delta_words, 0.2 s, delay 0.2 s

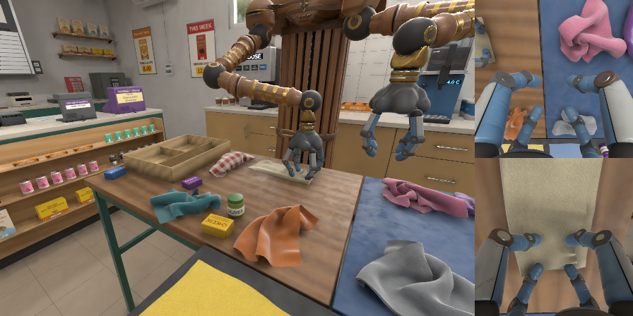R 263 373 804, 0 100 0, 99 0 16, 67, tips 0 -44 179, 42 0 178, 0 43 178, -43 0 178. L 422 202 580, 0 100 0, 98 0 19, 70, tips 0 45 179, 45 0 179, 0 -45 179, -44 0 179. Base. Camera 391, -1 36 93, 100 2 0

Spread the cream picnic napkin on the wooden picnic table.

R left 1 down 2 tipaway 0 close 36t500516496i481500494m500481494r519500494 L right 0 close 1t500500500i500500500m500500500r500500500 B500500500
